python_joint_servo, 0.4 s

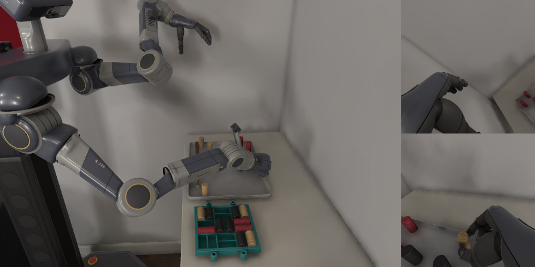R joints 11 56 -53 51 60 -41 33, 691 24 900, 0 67 -74, 100 0 0, 8, tips 15 30 125, 15 62 126, 6 44 68, -10 40 60, -21 40 55. L joints -22 105 43 98 -54 -115 -64, 490 304 1287, 31 8 -95, -95 12 -30, 96, tips 15 12 123, 21 -106 124, 4 -106 125, -13 -107 122, -28 -104 102. Torso joints 578. Base. Camera 464 -827 1471, 3 89 -45, 100 -5 -2
right.servo_j([0.199, 0.978, -0.927, 0.890, 1.044, -0.709, 0.582])
right.gripper.move(0.008)
right.move_thumb(0.015, 0.030, 0.125)
right.move_index(0.015, 0.062, 0.126)
right.move_middle(0.006, 0.044, 0.068)
right.move_ring(-0.010, 0.040, 0.060)
right.move_little(-0.021, 0.040, 0.055)
left.servo_j([-0.385, 1.828, 0.748, 1.716, -0.938, -2.012, -1.113])
left.gripper.move(0.096)
left.move_thumb(0.015, 0.012, 0.123)
left.move_index(0.021, -0.106, 0.124)
left.move_middle(0.004, -0.106, 0.125)
left.move_ring(-0.013, -0.107, 0.122)
left.move_little(-0.028, -0.104, 0.102)
torso.move(0.578)
base.move(0.000, 0.000, 0.000)

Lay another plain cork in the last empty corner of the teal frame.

right.servo_j([0.357, 1.032, -1.050, 1.168, 0.851, -0.982, 0.753])
right.gripper.move(0.000)
right.move_thumb(0.016, 0.040, 0.122)
right.move_index(0.017, 0.052, 0.123)
right.move_middle(0.006, 0.044, 0.065)
right.move_ring(-0.010, 0.041, 0.058)
right.move_little(-0.021, 0.040, 0.053)
left.servo_j([-0.385, 1.828, 0.748, 1.717, -0.938, -2.012, -1.114])
base.move(0.000, 0.000, 0.001)
